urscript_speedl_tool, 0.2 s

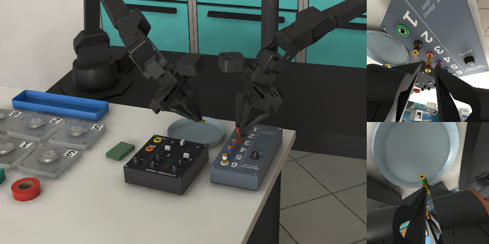R -1 660 1208, 58 81 -9, 46 -24 85, 5. L 88 643 1132, -48 87 -11, 22 0 -98, 23. Camera 1623, -2 49 87, 100 5 0

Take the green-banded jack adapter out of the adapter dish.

speedl(in_tool([-0.057, -0.005, -0.024, -0.14, -0.31, 1.29]), a=5) # right
rq_move(255) # right
speedl(in_tool([-0.051, 0.001, -0.058, 0.01, -0.01, 0.01]), a=5) # left
rq_move(153) # left
